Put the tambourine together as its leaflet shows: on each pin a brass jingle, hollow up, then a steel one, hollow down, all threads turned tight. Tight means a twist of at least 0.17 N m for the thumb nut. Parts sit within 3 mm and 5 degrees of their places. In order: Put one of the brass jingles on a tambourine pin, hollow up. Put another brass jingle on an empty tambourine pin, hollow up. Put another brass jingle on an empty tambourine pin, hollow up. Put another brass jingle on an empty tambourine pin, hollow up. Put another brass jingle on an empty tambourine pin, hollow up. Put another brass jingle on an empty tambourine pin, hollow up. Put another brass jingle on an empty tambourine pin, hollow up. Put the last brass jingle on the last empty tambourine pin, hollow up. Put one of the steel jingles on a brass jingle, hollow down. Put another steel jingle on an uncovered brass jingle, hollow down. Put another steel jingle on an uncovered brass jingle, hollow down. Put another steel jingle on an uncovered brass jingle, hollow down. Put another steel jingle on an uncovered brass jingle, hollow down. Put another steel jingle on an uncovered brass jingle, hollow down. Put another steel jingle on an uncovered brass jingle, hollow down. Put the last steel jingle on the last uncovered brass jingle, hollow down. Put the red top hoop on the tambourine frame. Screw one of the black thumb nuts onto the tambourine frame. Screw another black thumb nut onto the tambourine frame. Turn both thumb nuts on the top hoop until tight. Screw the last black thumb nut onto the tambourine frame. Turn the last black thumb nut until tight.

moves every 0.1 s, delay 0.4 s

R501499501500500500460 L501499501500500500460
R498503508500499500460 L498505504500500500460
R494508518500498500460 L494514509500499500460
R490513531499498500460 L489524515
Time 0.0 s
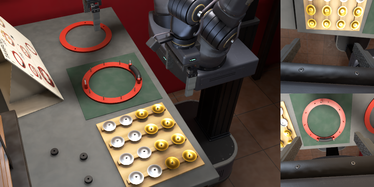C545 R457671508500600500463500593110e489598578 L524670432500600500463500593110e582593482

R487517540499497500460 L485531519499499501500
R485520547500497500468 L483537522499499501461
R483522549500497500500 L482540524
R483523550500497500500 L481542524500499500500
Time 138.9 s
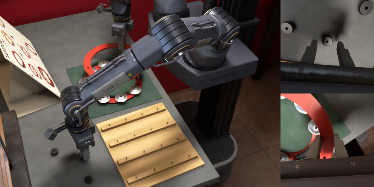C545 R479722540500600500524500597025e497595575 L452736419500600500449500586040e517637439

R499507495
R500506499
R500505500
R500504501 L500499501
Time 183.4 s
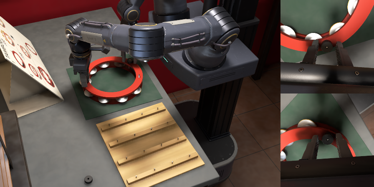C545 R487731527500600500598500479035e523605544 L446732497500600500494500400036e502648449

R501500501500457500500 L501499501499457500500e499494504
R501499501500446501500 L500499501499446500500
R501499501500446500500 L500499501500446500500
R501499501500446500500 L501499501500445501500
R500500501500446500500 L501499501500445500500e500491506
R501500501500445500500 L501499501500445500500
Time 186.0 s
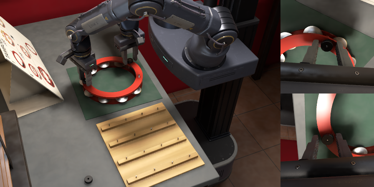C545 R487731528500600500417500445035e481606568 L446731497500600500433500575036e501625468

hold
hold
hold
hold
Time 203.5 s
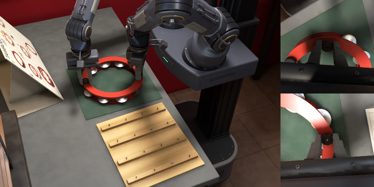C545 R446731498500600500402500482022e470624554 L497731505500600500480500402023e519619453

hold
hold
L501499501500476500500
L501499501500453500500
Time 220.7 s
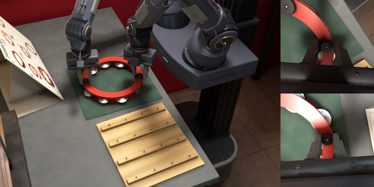C545 R446731498500600500402500482022e470624554 L497731505500600500595500470036e520610464

L500499500500442500500
L501499500500441499500
L501500501500442499500e499495516
L501500501500443500500
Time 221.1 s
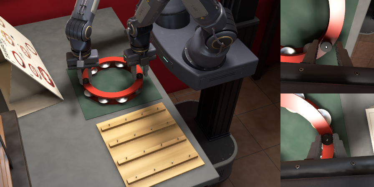C545 R446731498500600500402500482022e470624554 L497732505500600500586500551036e521606471

L501500501500443500500
L500499501500441500500
L500499501500442500500
L501499501499442500500
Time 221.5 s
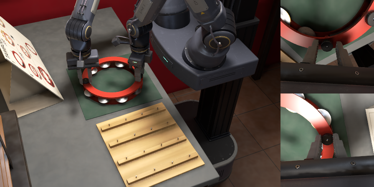C545 R446731498500600500402500482022e470624554 L497731505501600501520499598036e521603479

L501500500500443500500
L501500500500442500500e500498517
L501500500500442500500
L501499501500443500500
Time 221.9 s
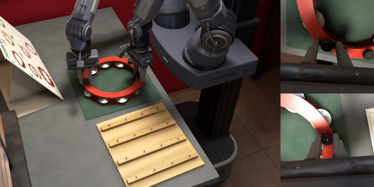C545 R446731498500600500402500482022e470624554 L497731505500600501440499580036e522600487

L500499501500441500500
L500499501500441500500
L500500500500442500500
L501500500500442500500
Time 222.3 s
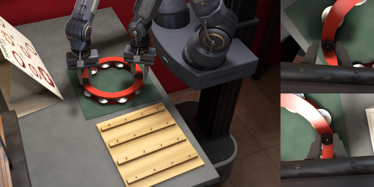C545 R446731498500600500402500482022e470624554 L497732505500600501402500520036e522599496

L501499500500442500500e501501520
L501499501500447500500
L501499501499466500500
hold
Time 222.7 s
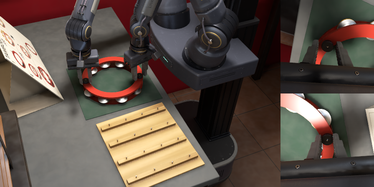C545 R446731498500600500402500482022e470624554 L497732505500600500427500431036e522599505

hold
L501500500500501500465
hold
hold
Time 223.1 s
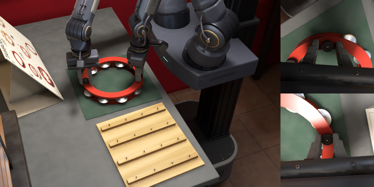C545 R446731498500600500402500482022e470624554 L497731505500600499481499402036e523599513

hold
hold
hold
hold
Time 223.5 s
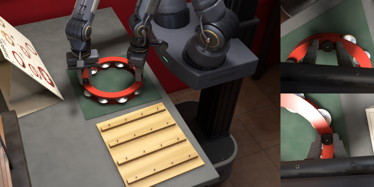C545 R446731498500600500402500482022e470624554 L497731505500600499480499402035e523599513

hold
L501500501500522500500
L501500501500544500500
L501500501500554500500
L501500501500555500500
L501500501501556500500
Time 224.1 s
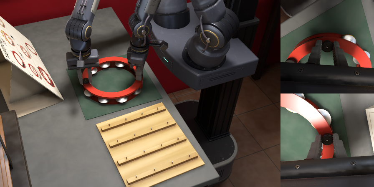C545 R446731498500600500402500482022e470624554 L497731505500600499480499402023e523599513

L501500501500555500500
L501500501500555500500
L501500501500556500500
L501500501500555500500e498503475
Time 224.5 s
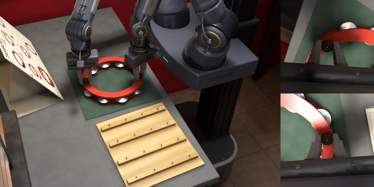C545 R446731498500600500402500482022e470624554 L497731505499600500422499437023e523599506

L501500501500556499500
L502500501500556499500
L502500501500555500500
L502500501500554500500
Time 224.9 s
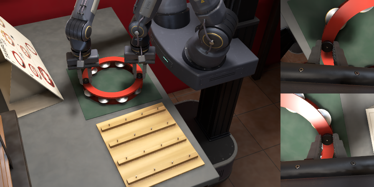C545 R446731498500600500402500482022e470624554 L497731505499600500401499512023e522599499

L502500501500555499500
L502500500500556499500
L502500500500556499500
L502500500500555500500
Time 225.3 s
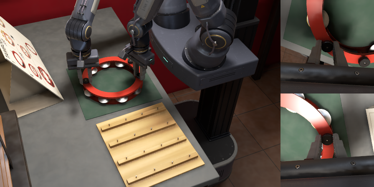C545 R446731498500600500402500482022e470624554 L497732505500600500439499579023e522600489

L502500501500556500500
L502500501500555500500
L502500500500555500500
L502500500499555500500
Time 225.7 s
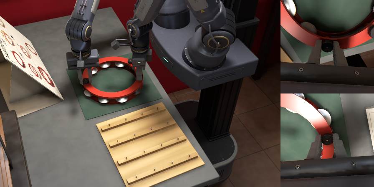C545 R446731498500600500402500482022e470624554 L497732505500600500514500599023e521602481

L501500500499554500500
L501500501500555500500
L501500501500555500500
L501500501500556500500
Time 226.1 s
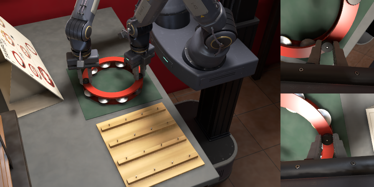C545 R446731498500600500402500482022e470624554 L497732505500600500581500559023e521605473

L501500501500556500500
L501500501500555500500
L501500501500555500500
L501500501500554500500e498512484
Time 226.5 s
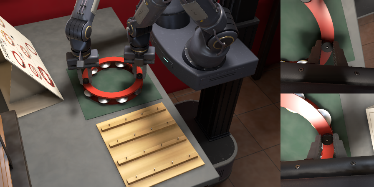C545 R446731498500600500402500482022e470624554 L497732505500600500600500494023e520609467

L501500501500554500500
L500500501500556500500
L500500501500556500500
L500500501500555500500
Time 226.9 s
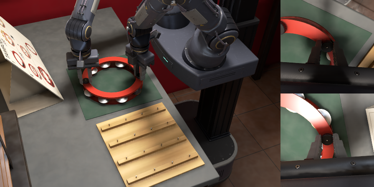C545 R446731498500600500402500482022e470624554 L497732505500600500557500418023e520612461

L501500501500551500500
L501500502500534500500
L501500502500515500500
hold
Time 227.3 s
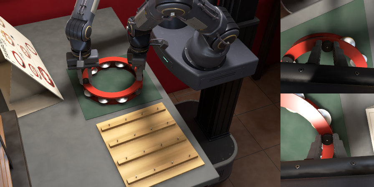C545 R446731498500600500402500482022e470624554 L497732505500600500481500402023e519617455

hold
hold
R501499500500499500518 L501500502500500500518
hold
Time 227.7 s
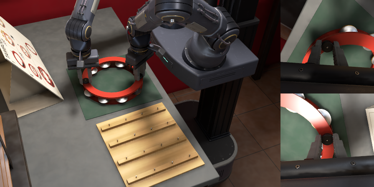C545 R446731498500600500402500482022e470624554 L497732504500600499438499421023e519619453

hold
hold
hold
hold
R500498501 L500497500
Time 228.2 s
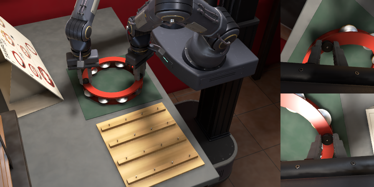C545 R446731497500600500402500481022e470624554 L497732505500600499438499422023e519619453

R500487501 L500487500500499500500
R501475501499502500500 L501475501500498500500
R501465502499508500500 L501469501500492500500
R501462504500515500500 L501468499500485500500
